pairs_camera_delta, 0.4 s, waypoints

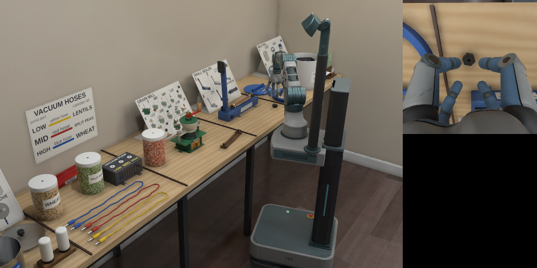R 526 -284 3172, 1 89 45, -99 7 -12, 53, tips 0 -36 158, 36 0 158, 0 36 157, -36 0 157. Base. Camera 1280, -1 -89 -45

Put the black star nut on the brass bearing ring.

position x=+4 y=+73 z=+39 grip=+1 index index_x=+0 index_y=+0 index_z=+0 middle middle_x=+0 middle_y=+0 middle_z=+0 ring ring_x=+0 ring_y=+0 ring_z=+0 | base forward=+0 left=+0 turn_left=+0.0
